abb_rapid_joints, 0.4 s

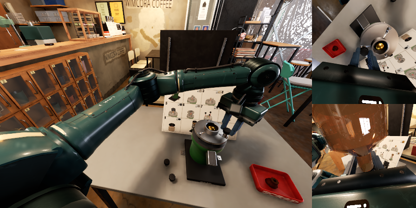R joints 91 76 -100 84 4 73 81, 478 -301 313, 17 98 1, 98 -17 0, 42. L joints 93 2 -79 72 89 -101 -141, 477 -54 226, 1 0 -100, 53 85 0, 24. Torso joints 343. Base. Head 29 35. Camera 107 42 528, 72 39 -57, 48 -88 0
T_ROB_R: MoveAbsJ [91.0,75.9,-99.6,83.6,4.3,72.6,80.6], vmax, fine, tool0;
T_ROB_R: g_MoveTo 41.7;
T_ROB_L: MoveAbsJ [92.6,1.8,-79.1,72.4,88.8,-100.8,-140.9], vmax, fine, tool0;
T_ROB_L: g_MoveTo 23.6;
Set_torso [342.8];
Set_base [0.0,0.0,0.0];
Set_head [28.7,34.7];

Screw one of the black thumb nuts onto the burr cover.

T_ROB_R: MoveAbsJ [91.0,75.9,-99.6,83.6,4.4,72.6,80.6], vmax, fine, tool0;
T_ROB_R: g_MoveTo 31.8;
T_ROB_L: MoveAbsJ [92.4,1.7,-78.8,72.5,88.5,-100.9,-152.6], vmax, fine, tool0;
T_ROB_L: g_MoveTo 15.0;
Set_base [0.0,0.1,0.0];
Set_head [28.6,34.7];
